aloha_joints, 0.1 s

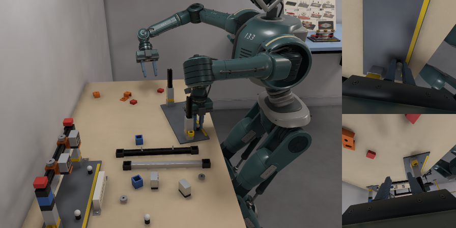R joints 98 54 -117 74 -37 73 82, 497 -268 139, -13 64 -76, -98 -21 0, 44. L joints 96 20 -123 123 -103 61 26, 301 58 31, 0 -1 -100, -98 -20 0, 17. Torso joints 350. Base. Camera 477 1141 734, -5 -86 -51, -100 6 -1
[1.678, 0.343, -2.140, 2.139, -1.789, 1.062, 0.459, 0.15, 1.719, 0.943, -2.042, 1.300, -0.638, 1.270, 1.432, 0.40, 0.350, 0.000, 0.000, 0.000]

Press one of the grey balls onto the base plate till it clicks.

[1.676, 0.343, -2.141, 2.138, -1.790, 1.062, 0.459, 0.00, 1.719, 0.943, -2.042, 1.300, -0.638, 1.270, 1.432, 0.40, 0.350, 0.000, 0.000, 0.000]
